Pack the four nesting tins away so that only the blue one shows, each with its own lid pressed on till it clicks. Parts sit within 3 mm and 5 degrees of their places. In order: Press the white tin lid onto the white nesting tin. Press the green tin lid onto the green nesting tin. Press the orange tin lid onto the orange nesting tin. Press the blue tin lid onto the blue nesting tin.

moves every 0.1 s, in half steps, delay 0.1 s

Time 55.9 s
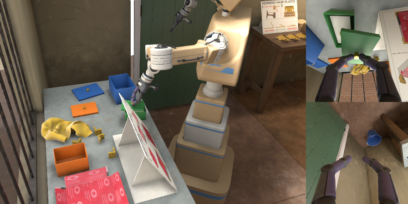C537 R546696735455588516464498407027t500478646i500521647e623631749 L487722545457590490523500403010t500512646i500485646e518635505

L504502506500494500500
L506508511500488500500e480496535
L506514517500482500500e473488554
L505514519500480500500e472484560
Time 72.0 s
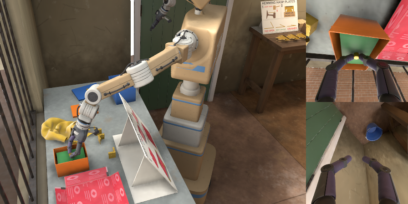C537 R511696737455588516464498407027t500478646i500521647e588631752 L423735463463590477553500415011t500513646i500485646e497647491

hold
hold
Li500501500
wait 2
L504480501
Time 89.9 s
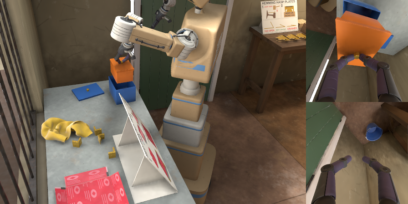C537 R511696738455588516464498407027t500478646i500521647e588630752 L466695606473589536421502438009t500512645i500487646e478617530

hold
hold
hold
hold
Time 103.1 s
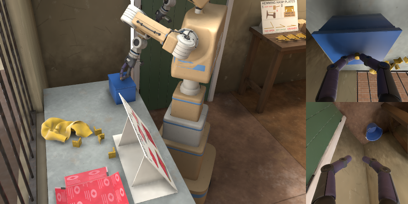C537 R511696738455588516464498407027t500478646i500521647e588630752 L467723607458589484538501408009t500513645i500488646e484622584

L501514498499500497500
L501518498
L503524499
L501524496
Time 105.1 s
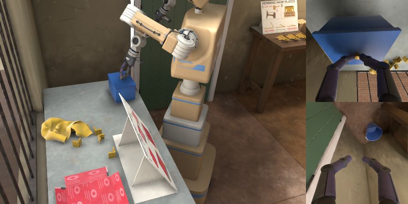C537 R511696738455588516464498407027t500478646i500521647e588630752 L466721607459590484538500408009t500513645i500488646e483621582

hold
hold
hold
hold
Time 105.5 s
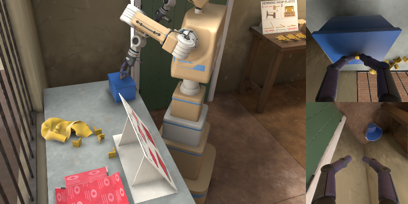C537 R511696738455588516464498407027t500478646i500521647e588630752 L466721607459590484538500408009t500513645i500488646e483621582

hold
L503502497
L503512497498500499500
L501514496
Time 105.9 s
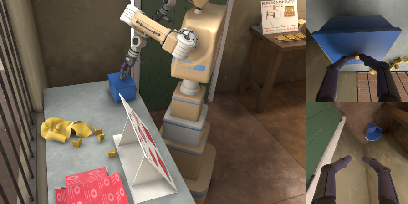C537 R511696738455588516464498407027t500478646i500521647e588630752 L467723607459590483538500408009t500513645i500488646e483622583

L501512498t500483492i500526487
L501504498t500494498i500509497
Lt500501500i500499500
Lt500503500i500497500
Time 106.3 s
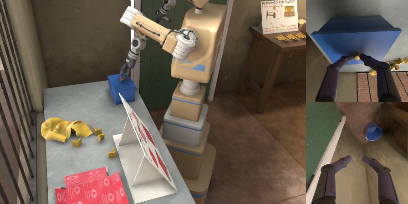C537 R511696738455588516464498407027t500478646i500521647e588630752 L466724607459590483538500408011t500515646i500487646e483624584

hold
hold
L503496497t500501500
L503484497i500498500
L501464496t500506500i500493500
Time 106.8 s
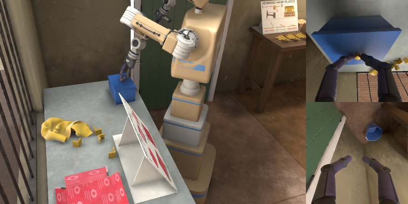C537 R511696738455588516464498407027t500478646i500521647e588630752 L467724607460590483538499408015t500517645i500485646e483623583

L502438494t500508500i500491500e508450484
L505416493i500492501e516432481
L507406492t500504501e530416479
L509408493i500497501e532420478
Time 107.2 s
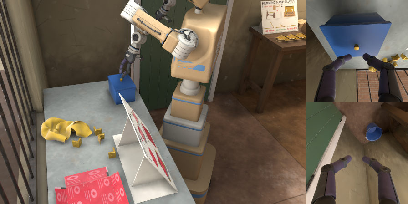C537 R511696738455588516464498407027t500478646i500521647e588630752 L467713606459590483538500407030t500524645i500478646e485614580

L509424493e525442480
L507446494t500501500i500499500e515464484
L502474494
hold
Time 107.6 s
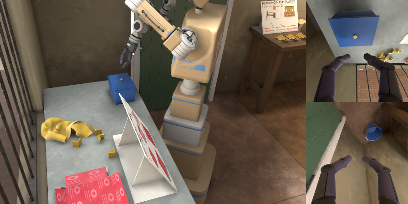C537 R511696738455588516464498407027t500478646i500521647e588630752 L468697605459590483538500408034t500526646i500475647e490601576

L501498498
hold
hold
hold
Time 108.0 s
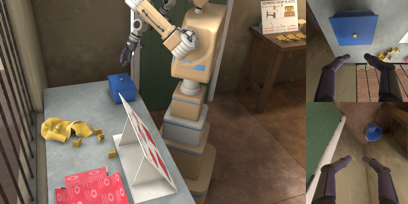C537 R511696738455588516464498407027t500478646i500521647e588630752 L468697605460590483538499408035t500526646i500475647e490601576

hold
hold
hold
hold
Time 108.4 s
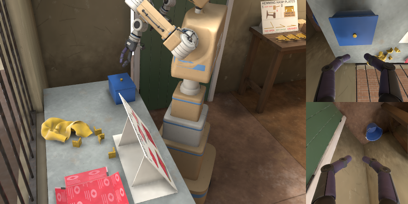C537 R511696738455588516464498407027t500478646i500521647e588630752 L468697605460590483538499408035t500526646i500475647e490601576

hold
hold
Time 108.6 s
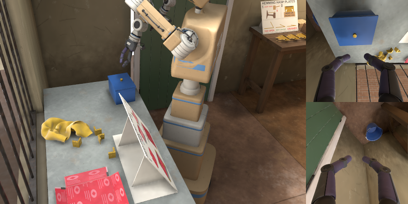C537 R511696738455588516464498407027t500478646i500521647e588630752 L468697605460590483538499408035t500526646i500475647e490601576

hold
hold
hold
hold
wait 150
done
